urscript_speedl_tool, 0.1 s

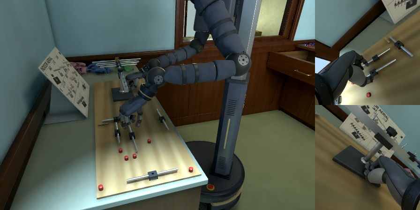R -178 508 1151, -34 93 -11, -90 -36 -25, 0, tips 34 67 99, 20 42 63, 5 40 64, -10 37 58, -22 37 54. L -108 453 696, 0 100 1, 96 0 28, 20, tips 15 -22 124, 15 -71 125, 6 -43 74, -10 -40 65, -21 -39 59. Base. Camera 1298, 0 46 89, 100 1 0

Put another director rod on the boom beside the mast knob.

speedl(in_tool([0.000, 0.000, 0.000, 0.00, 0.00, 0.00]), a=5) # right
rq_move(255) # right
set_thumb([0.000, 0.000, 0.000]) # right
set_index([0.000, 0.000, 0.000]) # right
set_middle([0.000, 0.000, 0.000]) # right
set_ring([0.000, 0.000, 0.000]) # right
set_little([0.000, 0.000, 0.000]) # right
speedl(in_tool([-0.008, 0.000, 0.009, 0.00, 0.00, 0.00]), a=5) # left
rq_move(203) # left
set_thumb([0.000, 0.000, 0.000]) # left
set_index([0.000, 0.000, 0.000]) # left
set_middle([0.000, 0.000, 0.000]) # left
set_ring([0.000, 0.000, 0.000]) # left
set_little([0.000, 0.000, 0.000]) # left
set_base([0.000, 0.000, 0.00])
